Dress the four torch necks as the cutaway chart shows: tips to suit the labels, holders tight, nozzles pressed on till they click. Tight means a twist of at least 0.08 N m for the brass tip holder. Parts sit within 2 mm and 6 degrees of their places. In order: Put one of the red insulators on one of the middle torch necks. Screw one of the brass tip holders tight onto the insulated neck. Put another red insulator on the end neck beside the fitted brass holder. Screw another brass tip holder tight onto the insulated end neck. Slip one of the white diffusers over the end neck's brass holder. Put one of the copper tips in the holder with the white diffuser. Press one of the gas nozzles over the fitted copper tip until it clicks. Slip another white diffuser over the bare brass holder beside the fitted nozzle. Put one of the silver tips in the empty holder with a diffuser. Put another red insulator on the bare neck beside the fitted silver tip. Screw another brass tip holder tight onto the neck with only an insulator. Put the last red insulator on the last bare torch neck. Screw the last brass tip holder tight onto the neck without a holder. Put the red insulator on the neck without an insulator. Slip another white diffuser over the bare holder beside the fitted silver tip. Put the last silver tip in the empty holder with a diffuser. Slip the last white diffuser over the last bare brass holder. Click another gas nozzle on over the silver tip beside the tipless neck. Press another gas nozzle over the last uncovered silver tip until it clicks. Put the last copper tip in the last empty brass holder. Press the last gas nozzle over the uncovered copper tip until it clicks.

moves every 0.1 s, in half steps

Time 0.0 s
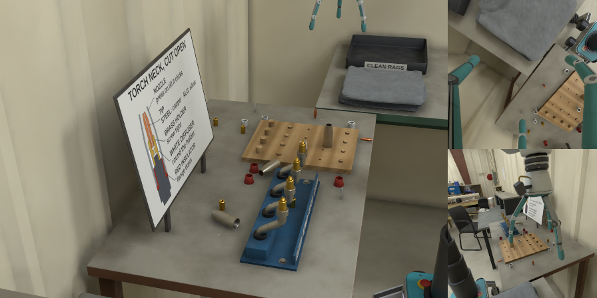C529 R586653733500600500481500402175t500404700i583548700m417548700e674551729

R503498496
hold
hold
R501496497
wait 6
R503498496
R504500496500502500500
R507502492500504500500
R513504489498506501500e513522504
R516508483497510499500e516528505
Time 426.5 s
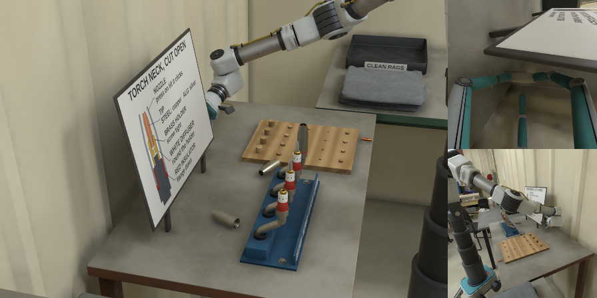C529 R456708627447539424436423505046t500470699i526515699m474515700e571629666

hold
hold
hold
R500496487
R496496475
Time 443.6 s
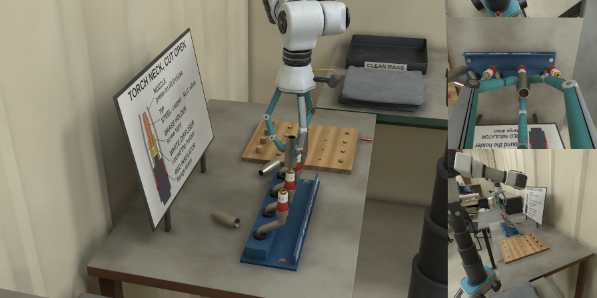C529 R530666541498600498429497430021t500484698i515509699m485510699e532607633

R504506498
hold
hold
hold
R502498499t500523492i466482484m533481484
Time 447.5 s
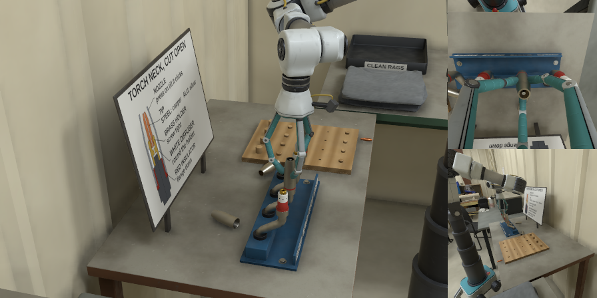C529 R529680541498600497429496430020t500486698i514509699m485509698e536614634

hold
hold
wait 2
R502498499
hold
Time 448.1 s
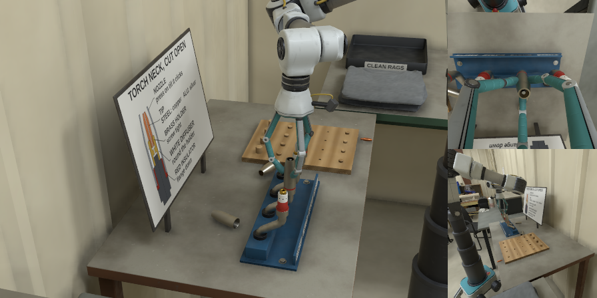C529 R529680541498600497429496430020t500486698i515509699m485509698e536614634

hold
hold
hold
R502498499
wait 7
Rt500519493i475485489m524485490
Rt500499500i500500501m500500501
Ri501500500m499500500
Rt500499500i501500500m499501500
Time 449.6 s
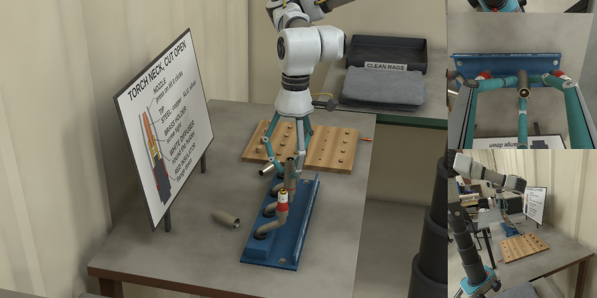C529 R529679541498600497429496430025t500483698i517510700m483511699e536614634

Rt500499500i501501499m499501499
Rt500498500i501501500m498501500
Rt500493501i505503500m495502500
R504498498t500493501
Rt500495501
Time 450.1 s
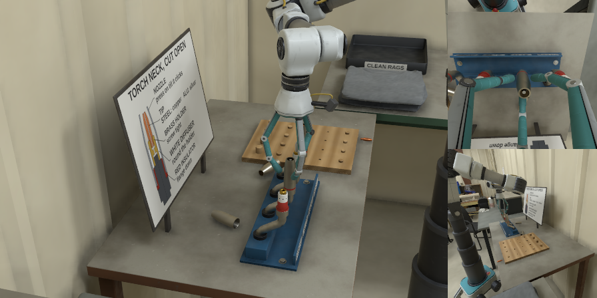C529 R529680541498600497429496430037t500476699i522513700m478513699e536614634

Rt500498500
Rm499500500
R503496496t500499500
R503482496502500499500
R503458496
R501436497
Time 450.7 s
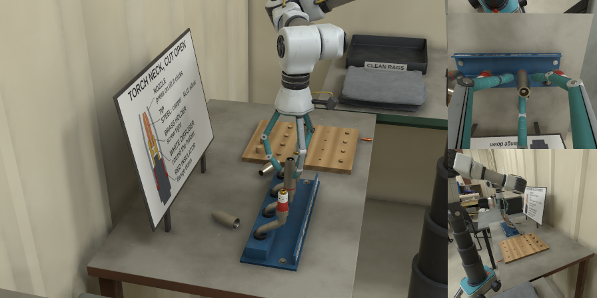C529 R529677541498600497429496430039t500474699i522514700m477513699e535613634

R498424501
R482430504500498500500t500494500i505502500m495503500
R459450507
R433482509502496499500i504502500
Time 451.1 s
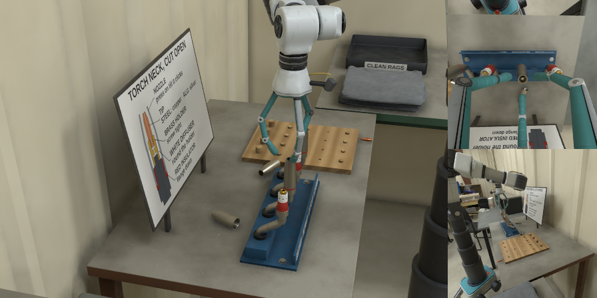C529 R527667542498600497429496430048t500469699i526515700m474515699e533608634

R414518512502494499500
R402550513502492499500
R398572515502492499500
R400588514503492501500
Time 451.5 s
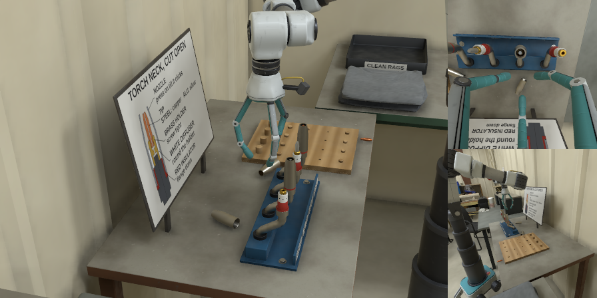C529 R512672544499600498431498427051t500468699i527516700m472516699e533608634

R404596514503492501500
R411606513503492501500e504524480
R421612513503492501500e504526476
R437618512503492501500
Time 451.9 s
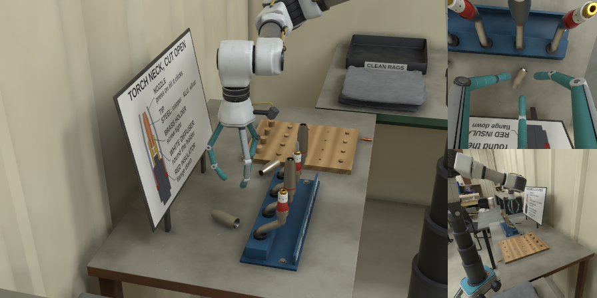C529 R498689546501600500435500424051t500468699i527516700m472516699e534612630

R455616509501494502500
R473604504
R486584503
R496558500
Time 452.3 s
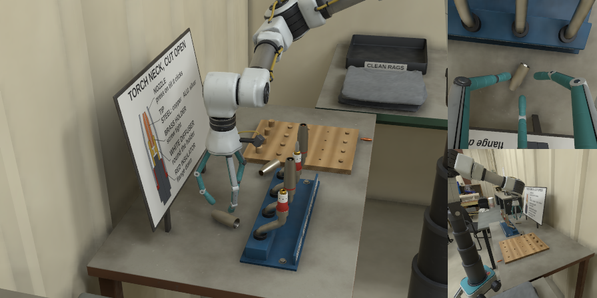C529 R491706547501600500437501423051t500468699i527516700m472516699e535618626

R500534500
hold
hold
hold
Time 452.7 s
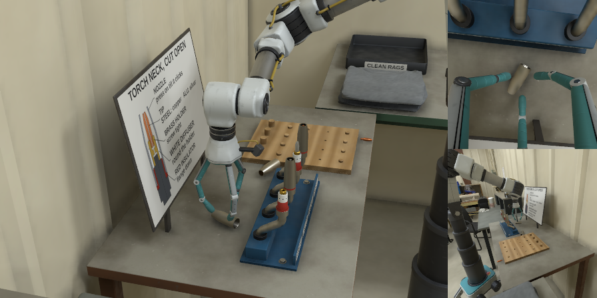C529 R491710547500600500437500423051t500468699i527516700m472516699e536619626

hold
R503516501500498500500
R503532501
R504532500
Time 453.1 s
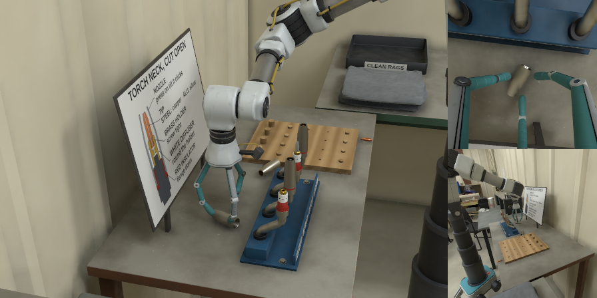C529 R491713548500600500437500422051t500468699i527516700m472516699e536620625

hold
hold
hold
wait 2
R502502499
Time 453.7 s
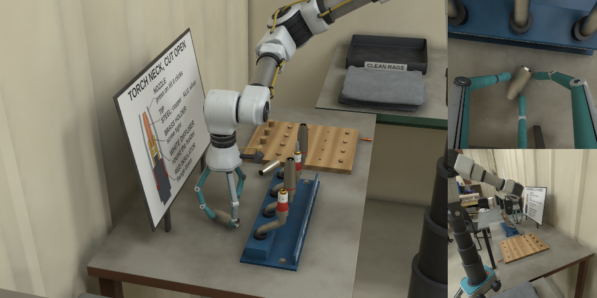C529 R491715548500600500437500422051t500468699i527516700m472516699e537622625

R502508499
R502510499
R502512499
R502510499
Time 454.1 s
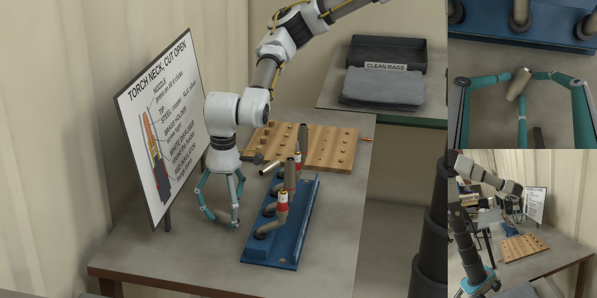C529 R491717548500600500437500422051t500468699i527516700m472516699e537622624

R502508499
R502506499501500502500
R504506498
hold
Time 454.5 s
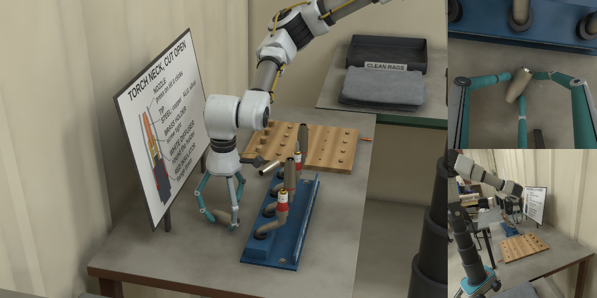C529 R491718548500600500437500422051t500468699i527516700m472516699e537623624

hold
R502498499
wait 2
Rt500504500i495497500m504498500
hold
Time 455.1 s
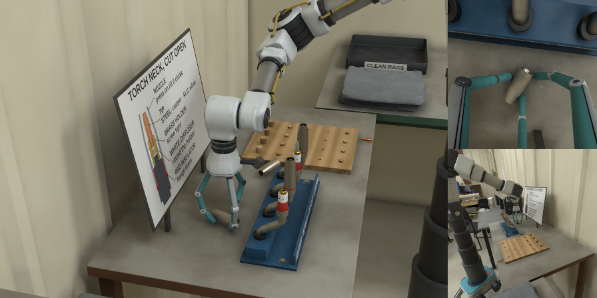C529 R491719548500600500437500422046t500471699i525514700m474515699e537623624

Rt500504500i495497500
Rt500504500i495497500m504498500
Rt500504501i495497500
Rt500504500i495497499m503498500
